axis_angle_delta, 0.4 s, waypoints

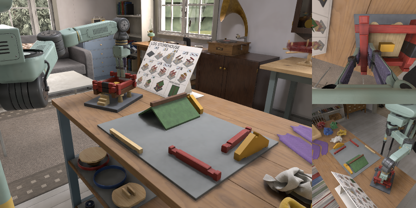R 757 351 933, 0 0 -100, -91 -42 0, 19. Base. Camera 112 -749 1253, 58 73 -37, 78 -62 0

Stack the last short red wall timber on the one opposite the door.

position: 0.0 0.0 -1.3; gripper: 0.9
base: 0.0 0.0 0.0
